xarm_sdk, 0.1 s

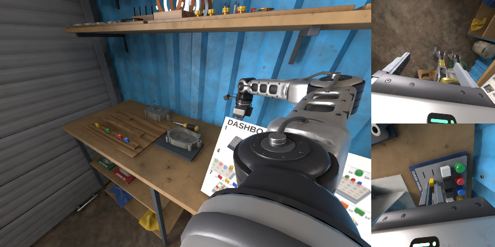R 171 -698 128, 0 0 -100, -2 -100 0, 8. L 340 301 354, 0 0 -100, 0 -100 0, 110. Base. Head -58 32. Camera 88 -76 506, 45 -72 -53, -85 -53 0
right.set_servo_cartesian([171.3, -698.2, 128.4, -179.9, 0.0, -1.2])
right.set_gripper_position(61)
left.set_servo_cartesian([340.2, 300.6, 353.9, 180.0, 0.0, 0.0])
left.set_gripper_position(850)
base.move(0.0, 0.0, 0.0)
head.move(-58.0, 32.0)

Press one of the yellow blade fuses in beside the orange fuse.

right.set_servo_cartesian([171.5, -698.4, 126.5, -179.9, 0.0, -1.2])
right.set_gripper_position(0)
left.set_servo_cartesian([339.6, 300.5, 354.2, 180.0, 0.0, 0.0])
head.move(-57.9, 32.0)
